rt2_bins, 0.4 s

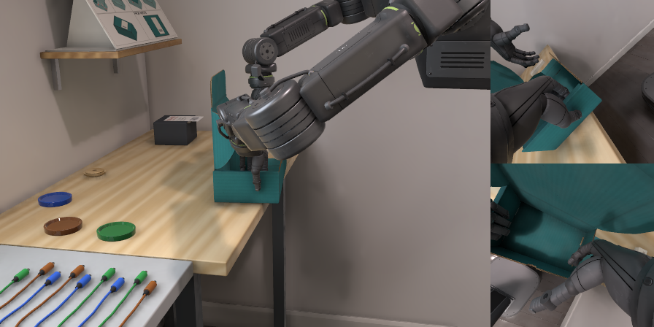R 483 -152 901, -65 7 -76, 76 -1 -65, 75, tips 39 -23 95, 18 64 105, 8 65 101, -8 62 105, -23 57 91. L 454 28 825, 0 0 -100, -10 100 0, 4, tips 14 -30 103, 17 -48 104, 4 -46 104, -10 -44 102, -23 -46 92. Base. Camera 20 1153 1221, 37 -89 -28, -93 -37 -3

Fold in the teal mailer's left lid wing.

0 128 128 128 128 128 128 18 128 128 128 128 128 128 128 128 128 128 128 128 128 128 128 125 145 126 127 128 118 255 128 128 128 128 128 128 128 128 128 128 128 128 128 128 128 128 128 128
